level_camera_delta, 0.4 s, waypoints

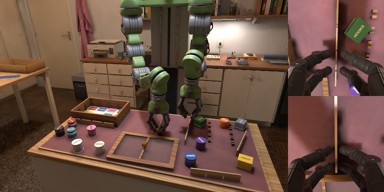R 52 518 796, 0 100 0, 96 0 -27, 10, tips 18 -13 146, 18 13 146, -18 13 147, -18 -13 146. L 197 455 810, 0 100 0, 95 0 -33, 15, tips 18 16 147, 18 -15 147, -18 -15 147, -18 15 147. Base. Camera 1374, -1 40 92, 100 3 0

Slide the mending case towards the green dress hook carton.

R500493500500500500503t500499500i500502500m500502500r500498500 L500500500500500500501t500500500i500500500m500500500r500500500 B500500500
